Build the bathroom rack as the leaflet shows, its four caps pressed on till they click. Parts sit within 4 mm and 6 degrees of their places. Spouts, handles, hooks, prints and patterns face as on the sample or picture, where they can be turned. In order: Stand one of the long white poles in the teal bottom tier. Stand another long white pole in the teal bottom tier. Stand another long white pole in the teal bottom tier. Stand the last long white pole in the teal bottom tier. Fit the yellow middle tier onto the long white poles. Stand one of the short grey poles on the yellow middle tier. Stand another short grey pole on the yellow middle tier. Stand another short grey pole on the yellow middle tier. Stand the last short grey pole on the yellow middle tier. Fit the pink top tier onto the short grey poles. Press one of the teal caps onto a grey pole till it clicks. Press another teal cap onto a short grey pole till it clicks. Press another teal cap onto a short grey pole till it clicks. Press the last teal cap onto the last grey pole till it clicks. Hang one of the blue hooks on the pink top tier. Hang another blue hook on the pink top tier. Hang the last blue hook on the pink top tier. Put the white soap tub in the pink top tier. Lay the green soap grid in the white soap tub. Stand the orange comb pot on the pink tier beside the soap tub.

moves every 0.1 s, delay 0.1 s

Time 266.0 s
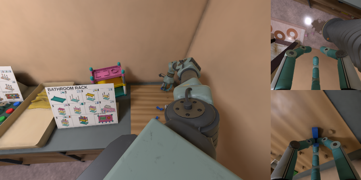C546 R574662408493599489595510530007t500489646i510506647m491505646e570569353 L394578213500600500566500575029t500522647i520488647m480488647e381540147 E451546

R499484498
R492476494500497501500
R482469490501493502500
R468464483501489503500t500503499i494496497m504499498
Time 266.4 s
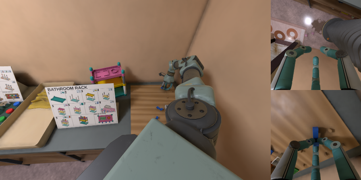C546 R573658408493599489595510531006t500489646i510506647m491504646e573565352 L394578213500600500566500575029t500522647i520488647m480488647e381540147 E451546

R458461478501487503500
R452460475501486504500
R449461474501485504500t500504498i493495496m505498498
R448463473501485504500m505497497
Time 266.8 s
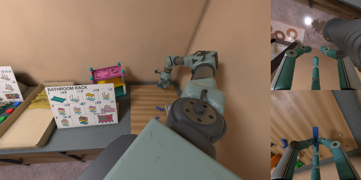C546 R560645402491599489589513545006t500489646i510506647m491505646e584556347 L394578213500600500566500575029t500522647i520488647m480488647e381540147 E451546

R447464473500485504500t500505498i492494495m506497497
R447464473500485504500i491494495
R447464473500485504500t500503498i494495496m504498498 L500498499
R447465472501485504500t500504498 L500495500501498499500
